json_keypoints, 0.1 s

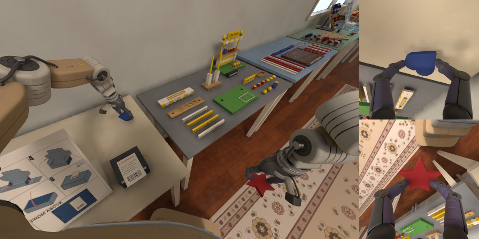R 312 -194 922, 7 0 -100, 0 100 0, 39, tips 0 -28 146, 0 28 146. L 538 434 838, 16 -5 -99, 29 96 0, 61, tips 0 41 146, 0 -37 146. Base. Camera 110 37 1374, 65 14 -75, 22 -97 1
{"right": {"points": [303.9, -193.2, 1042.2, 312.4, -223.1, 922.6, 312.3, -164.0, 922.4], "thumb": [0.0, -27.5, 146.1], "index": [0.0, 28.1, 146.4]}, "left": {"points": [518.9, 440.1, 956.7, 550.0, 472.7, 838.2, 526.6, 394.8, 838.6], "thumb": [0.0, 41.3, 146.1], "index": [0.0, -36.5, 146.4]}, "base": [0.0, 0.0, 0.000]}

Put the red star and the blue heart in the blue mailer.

{"right": {"points": [303.8, -193.4, 1042.2, 312.2, -215.6, 922.6, 312.2, -171.6, 922.5], "thumb": [0.0, -18.8, 143.8], "index": [0.0, 15.9, 143.4]}, "left": {"points": [493.8, 412.2, 986.2, 520.1, 438.7, 867.5, 502.6, 374.7, 867.8], "thumb": [0.0, 21.8, 143.1], "index": [0.0, -8.9, 139.5]}, "base": [0.1, 0.0, 0.000]}
